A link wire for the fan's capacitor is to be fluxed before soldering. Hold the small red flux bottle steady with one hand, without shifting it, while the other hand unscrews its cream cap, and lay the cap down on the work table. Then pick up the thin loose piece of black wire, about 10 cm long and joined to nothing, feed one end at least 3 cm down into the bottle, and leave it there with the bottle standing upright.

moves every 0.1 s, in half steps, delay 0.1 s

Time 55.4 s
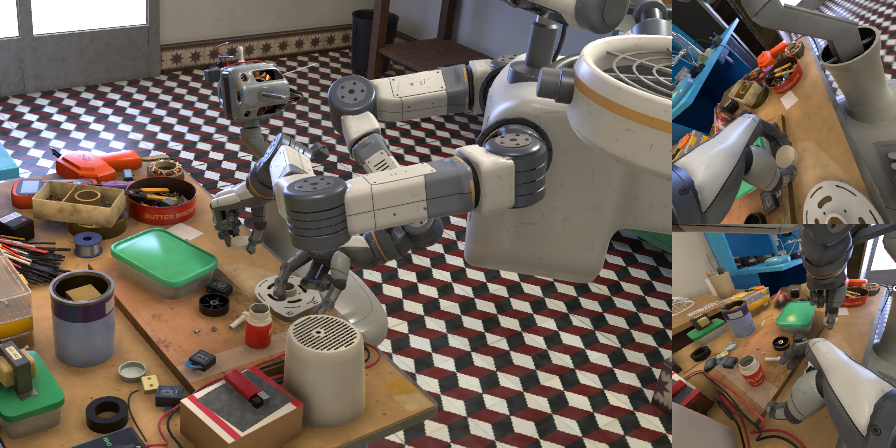C527 R498685546455569443420496560059t515510624i524583625m506583625r490541564l478540558e514630613 L473687592501600500574500433027t515474624i523432625m506432625r490457556l478458551e501626506

Rl501500501 L502554518500506500500
Rr500499501 L499546504
R500500500 L500536500501500502500
L499526498
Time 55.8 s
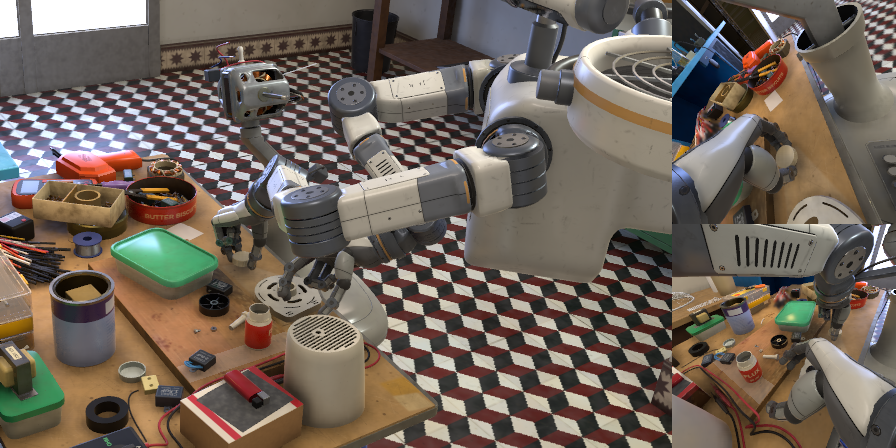C527 R499686547456570444419496559059t515510624i524583625m506583625r490540566l479539559e514631614 L474697597501600500571499429027t515474624i523432625m506432625r490457556l478458551e500633512

L499520498
L499512498
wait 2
L501506497t502480495i499509498m500509497
L501500497t501500500i500501500m500501500
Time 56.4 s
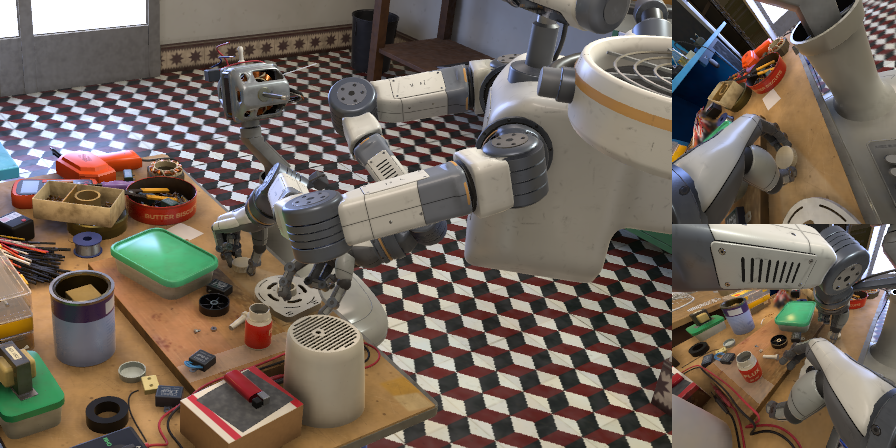C527 R499686547456570444419496559059t515510624i524583625m506583625r490540566l479539559e514631614 L474700597500600501571501429027t514474624i523433625m506432625r490457556l478458551e501635513

L501480497t500502500i500498500m500498500
L499456496t500503500i500496500m500496500
L496432489t500508500i500491500m500491500r500501502l500501501
L496424482i500491500m500491500r500500504l501503503
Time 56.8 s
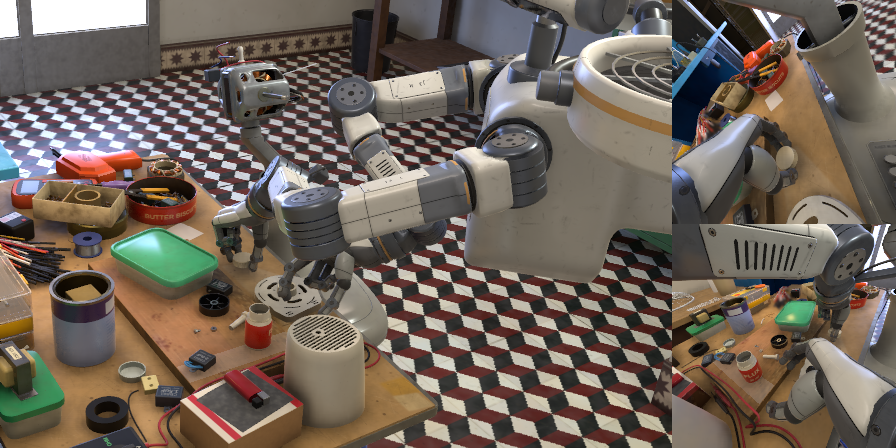C527 R499686547456570444419496559059t515510624i524583625m506583625r490540566l479539559e514631614 L474693596500600500571500430034t514478624i524429625m506428625r490457556l478458551e500630510

L496436480t501504500i500496500m500497500r500501503l501502505
L495458485t501500500r500502506
L498480492l500500502e499482492
Lt500499500r500501505l500500502
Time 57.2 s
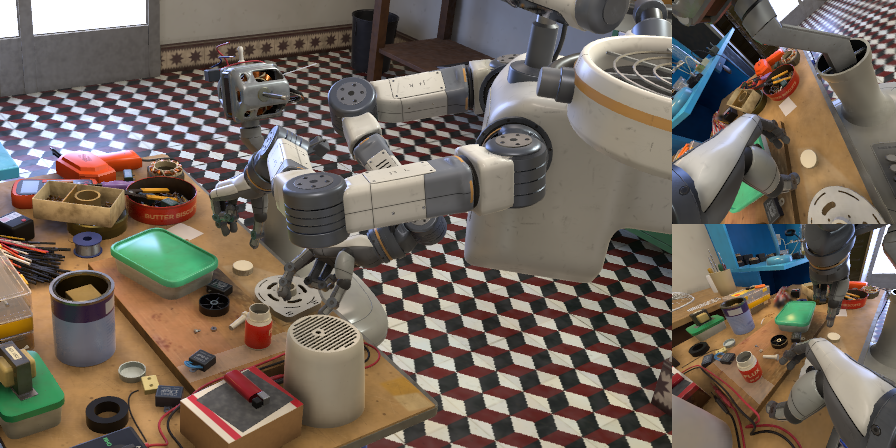C527 R499686547456570444419496559059t515510624i524583625m506583625r490540566l479539559e514631614 L472681592500600500571500430045t515484624i524423625m506423625r490459562l479461556e500625507

Lr500500502
Lr500500502l500500502
hold
Lt500503501i499496501m500504498
Lt500512502i497486502m499520487
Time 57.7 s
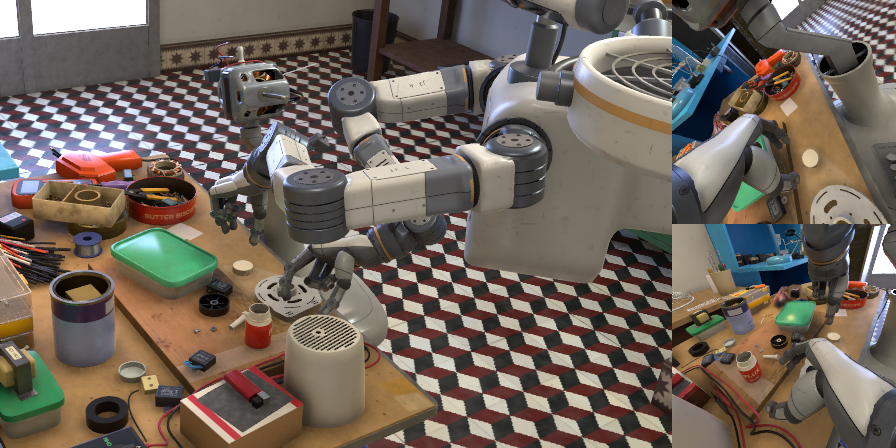C527 R499686547456570444419496559059t515510624i524583625m506583625r490540566l479539559e514631614 L472681592500600500571500430045t515483624i524424625m506424625r490460566l478461558e500624507

Lt500521500i495480500m499527471l501500501
Lt500523498i494479498m500525459
Lt500517497i494485497m501512466
Lm501504481
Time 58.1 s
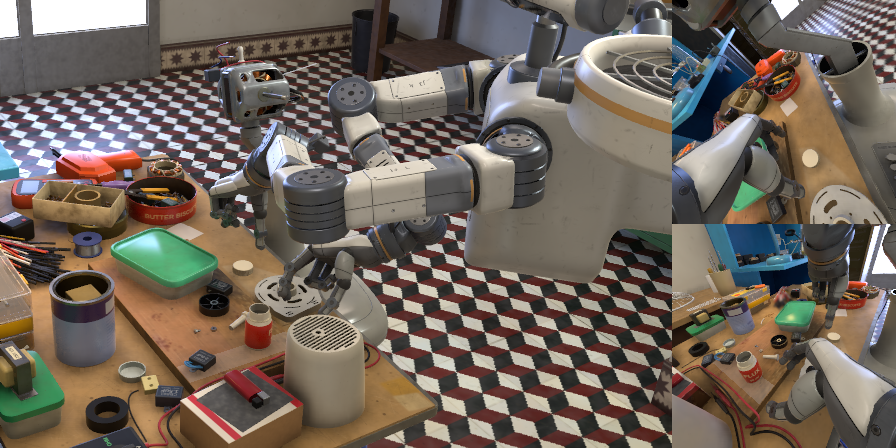C527 R499686547456570444419496559059t515510624i524583625m506583625r490540566l479539559e514631614 L472681592500600500571500430061t515504625i519402626m505453594r490460566l479461559e500624507

Lm501500493
Li500499500
L499498496t500495501i500509501m500500499
L492490482t500488502i500511502
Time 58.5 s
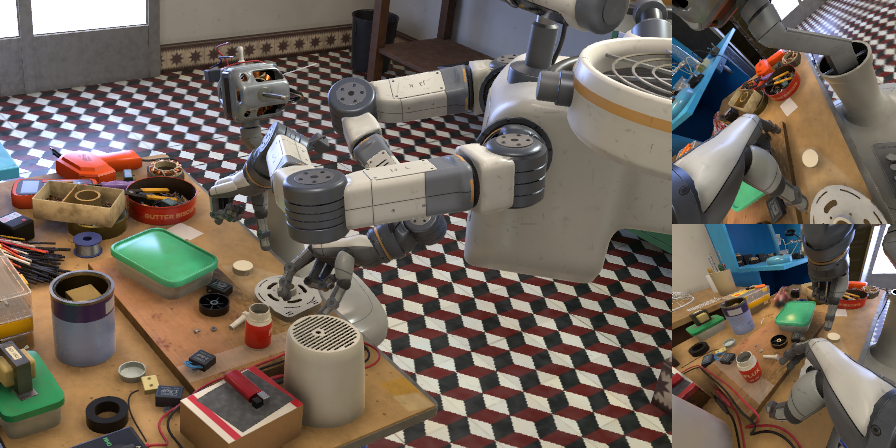C527 R499686547456570444419496559059t515510624i524583625m506583625r490540566l479539559e514631614 L472681592500600500571500430072t515512623i515395624m506456575r490460566l479461559e500624507

L486478464502498499500t500486501i500513500
L476464440502496499500t500489497i500512491
L468456420500496500500t500490492i500512487
L463460400500496500500t500488484i501511484
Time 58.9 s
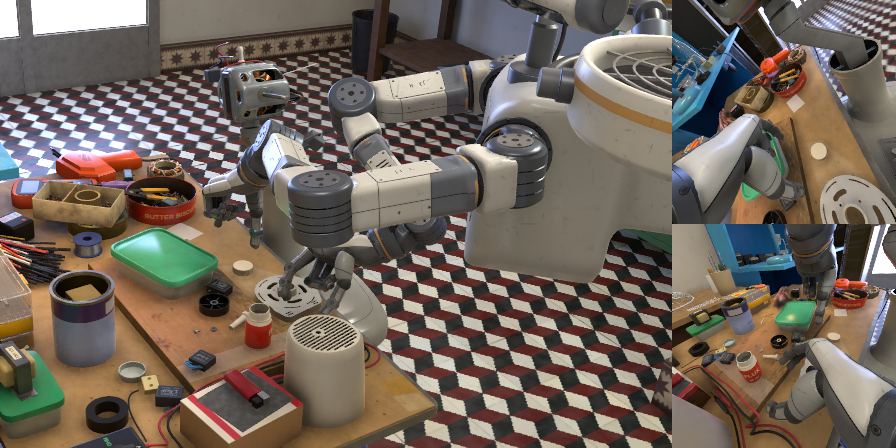C527 R499686547456570444419496559059t515510624i524583625m506583625r490540566l479539559e514631614 L469677585500600501572500431048t515497624i515412623m506456574r490460566l479461559e502622500

L465470385499496498500t501490486i502510491e543478425
L467484380499496498500t501489490i501510496e550484427
L471494377500496500500t501489496i501510499e552492435
L474500376500496500500t501489499i501512500e556498440
